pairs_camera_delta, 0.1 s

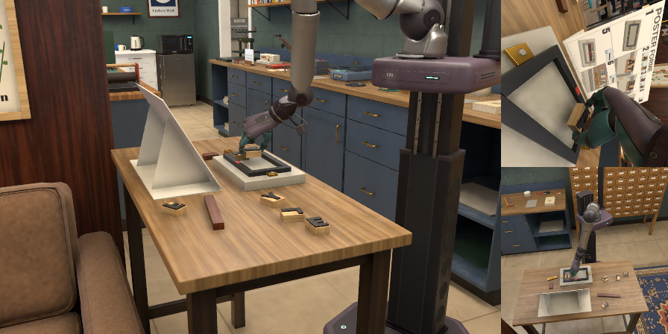R 3 -53 1499, -20 63 75, -93 12 -36, 31, tips 15 14 125, 15 77 126, 6 44 71, -10 40 63, -22 39 57. Base. Camera 450, -1 -96 -29

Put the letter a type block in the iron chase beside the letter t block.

position x=-2 y=+16 z=+5 rotation rx=-0.3 ry=+0.0 rz=-0.1 grip=-4 thumb thumb_x=+0 thumb_y=+2 thumb_z=+0 index index_x=+1 index_y=-3 index_z=+0 middle middle_x=+0 middle_y=+0 middle_z=+1 ring ring_x=+0 ring_y=+0 ring_z=+1 little little_x=+1 little_y=+0 little_z=+1
